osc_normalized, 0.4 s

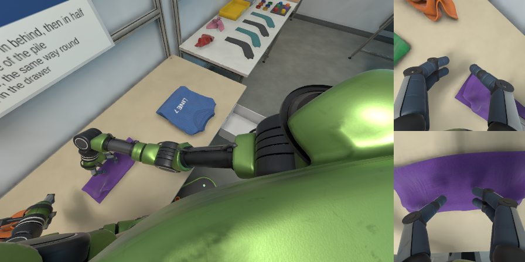R 432 333 866, 0 0 -100, 54 -84 0, 48, tips 0 -33 146, 12 32 147, -12 32 147. L 313 541 951, 34 46 -82, 89 -43 12, 38, tips 0 28 145, 12 -27 146, -12 -27 146. Base. Head -26 63. Camera 90 -25 1580, 41 -20 -89, -43 -90 0

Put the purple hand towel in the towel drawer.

[0.001, -0.007, -0.164, 0.000, 0.000, 0.000, 0.24, 0.000, 0.000, 0.000, 0.000, 0.000, 0.000, 0.000, 0.000, 0.000, 0.000, 0.000, 0.000, 0.000, 0.000, 0.000, 0.39, 0.000, 0.000, 0.000, 0.000, 0.000, 0.000, 0.000, 0.000, 0.000, 0.000, 0.000, 0.000, 0.000, 0.000]
